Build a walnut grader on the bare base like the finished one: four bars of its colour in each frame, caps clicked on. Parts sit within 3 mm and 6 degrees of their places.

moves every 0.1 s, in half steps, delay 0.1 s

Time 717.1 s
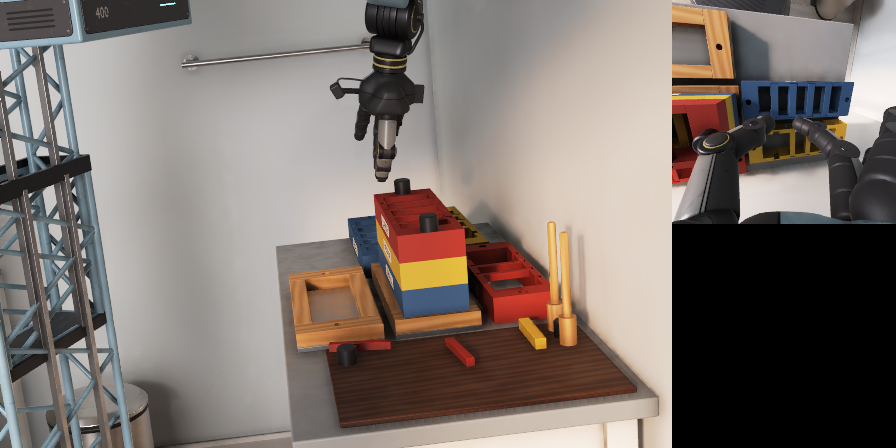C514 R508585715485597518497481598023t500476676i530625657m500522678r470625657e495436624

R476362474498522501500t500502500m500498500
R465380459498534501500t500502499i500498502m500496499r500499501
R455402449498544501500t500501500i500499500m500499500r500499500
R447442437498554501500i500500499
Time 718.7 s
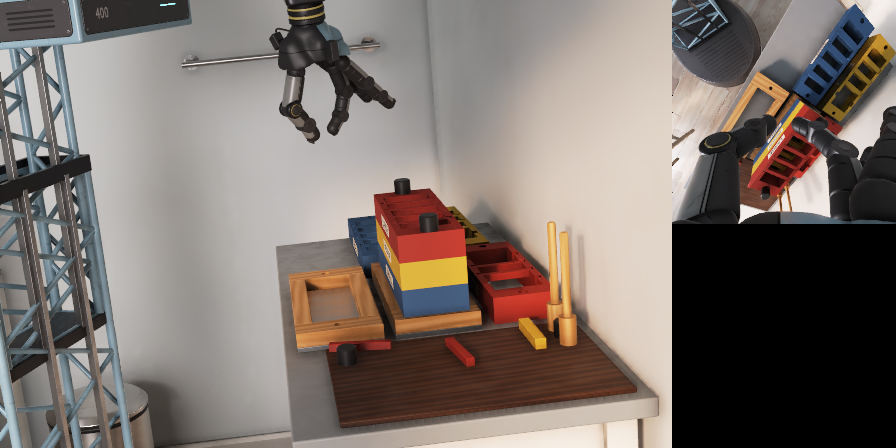C514 R484568681504599516582487556019t500478676i530625657m500520678r470623658e470391632

R483528448496546502500e494548401
R483534433496556502500e492552402
R483538424496564502500e486560393
R486542422496568502500e480568385
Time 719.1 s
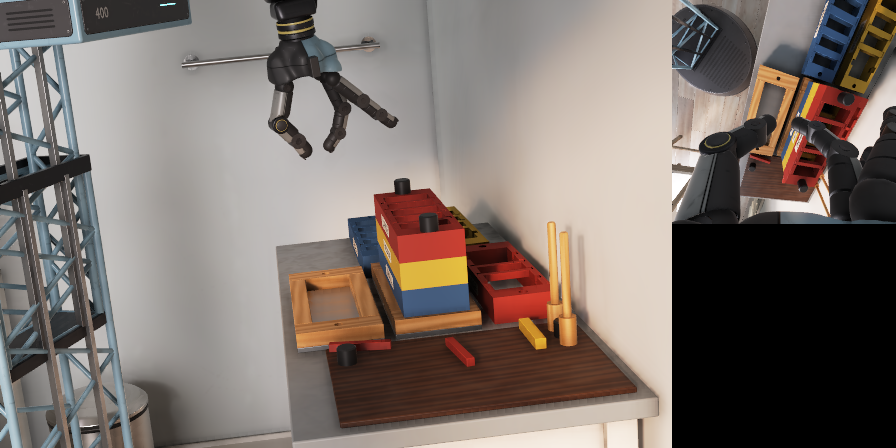C514 R481575669508599512596489524019t500478676i530625657m500520678r470623658e468401613

R489544419496570502500e470572385
R494544414497570504500e467568396
R499544416497570504500e464562408
R504544418497570504500
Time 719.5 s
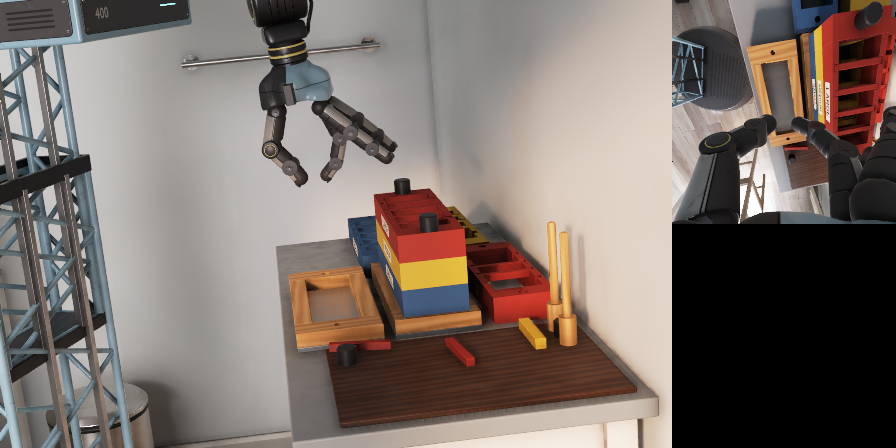C514 R480583652510599505597492476019t500478676i530625657m500520678r470623658e462414591

R508544416498568505500
R516542414498568505500
R520542414498568505500
R528542415498570505500
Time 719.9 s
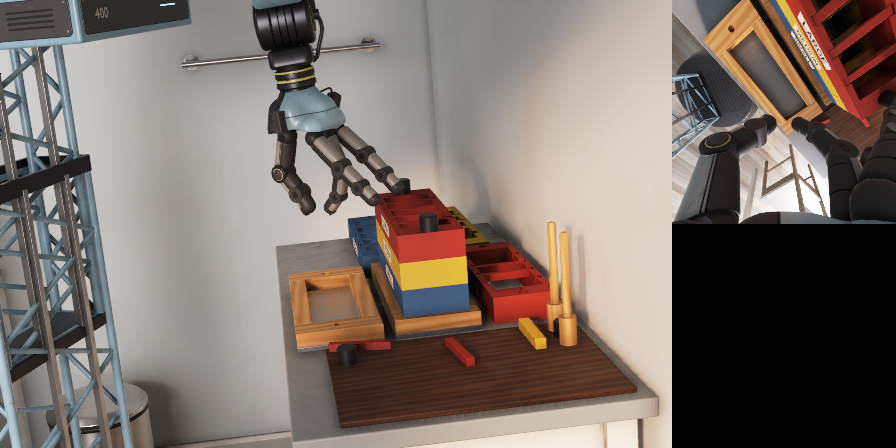C514 R483592635507600500575495434019t500478676i530625657m500520678r470623658e455425579

R536542414500570504500
R542542413502568504500
R549544414502568504500
R553546412502568504500
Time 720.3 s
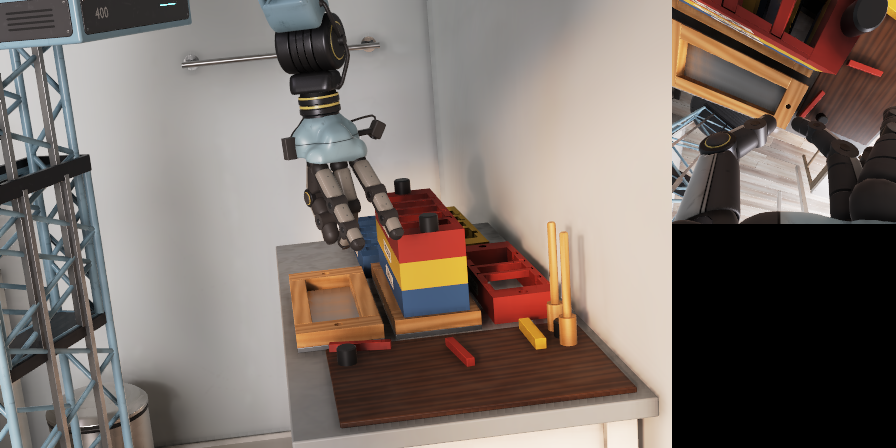C514 R491601618503600499535498406019t500478676i530625657m500520678r470623658e451433571

R555554413502568504500
R549570423501560502500
R534592443501544502500
R520596468500526500500
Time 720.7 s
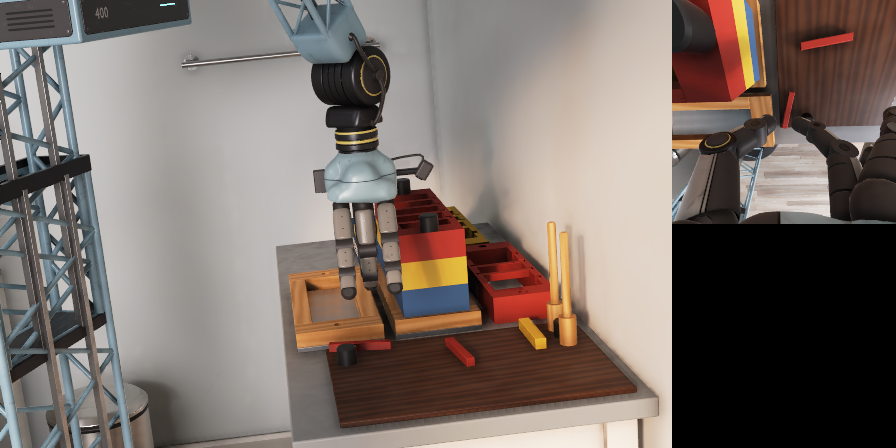C514 R501615603500600500495500400019t500478676i530625657m500520678r470623658e451447567

R509576487e514568493
R503544496e510544497
R498518501
hold
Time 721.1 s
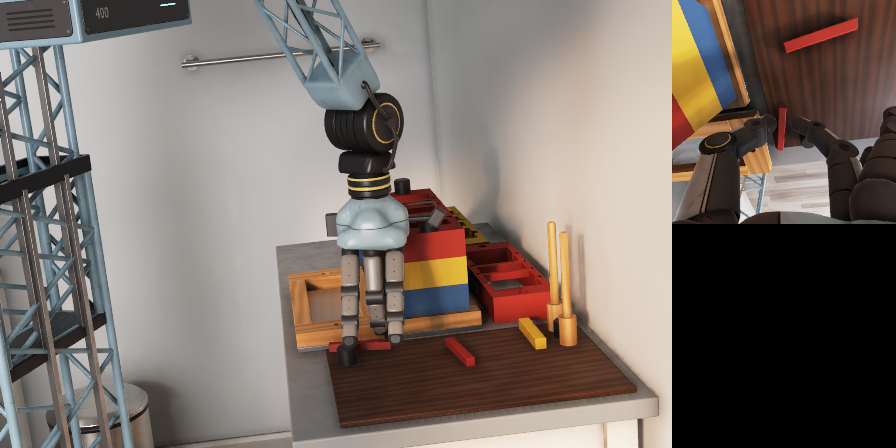C514 R502626601500600500490500401019t500478676i530625657m500520678r470623658e453457565

R501500502
hold
hold
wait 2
R501512502500502500500
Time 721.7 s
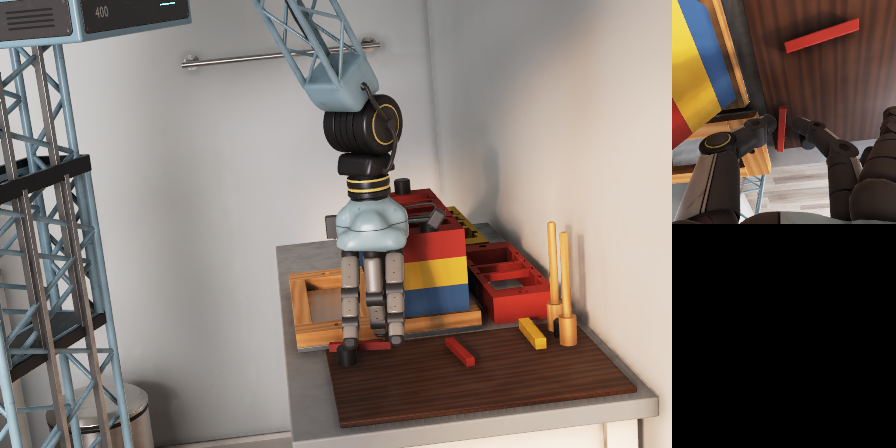C514 R502626601500600500490500400019t500478676i530625657m500520678r470623658e454457566

R501524502
R501532502
R501528502
R499518503
